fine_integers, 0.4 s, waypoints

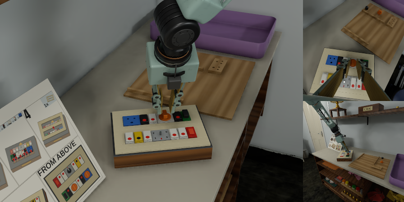R 973 56 103, 21 -34 -92, -85 -52 0, 25. Base. Camera 614 936 758, 35 -75 -56, -91 -41 -1
97300,5575,10296,25232,-14112,5304,2486,0,0,0

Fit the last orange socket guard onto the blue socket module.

96603,-1015,17162,25523,-12705,4251,2486,-1,56,2
